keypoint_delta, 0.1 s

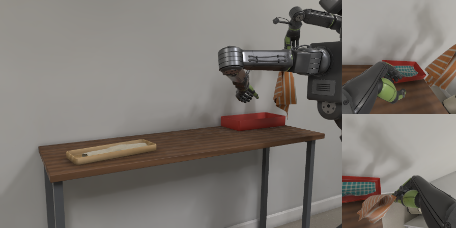R 652 -51 1804, 1 100 0, 17 0 98, 0, tips 15 44 125, 28 49 125, 4 48 125, -13 47 122, -27 49 109. L 429 170 1651, 74 57 36, 43 0 -90, 28, tips 15 -26 124, 21 -69 125, 4 -70 125, -13 -71 122, -28 -74 110. Base. Camera 376, 0 16 99, 100 0 0

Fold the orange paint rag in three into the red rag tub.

R497501501500500502501500501t503527489i492486494m501494497r500500500l500500500 L512500501500498510489498515t500502500i500499500m500500500r500499500l500500500 B500500500
